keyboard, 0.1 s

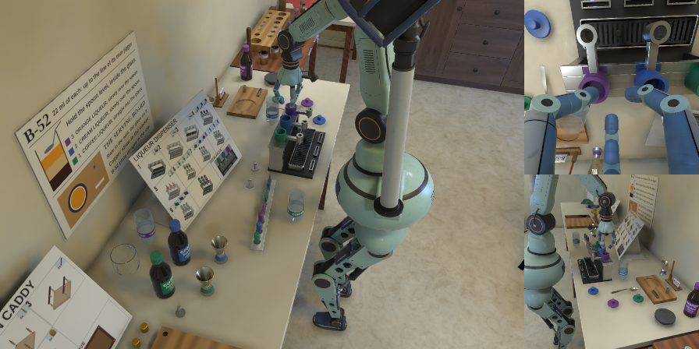R 104 909 1381, 1 100 -1, -75 0 -67, 36, tips 0 -26 146, 23 13 146, -22 13 147. Base. Camera 1094, 0 68 73, 100 0 0

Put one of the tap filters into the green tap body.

> a11 r3 s25 q2 x19 thumb 0 -7 3 index 9 5 5 middle -8 4 5
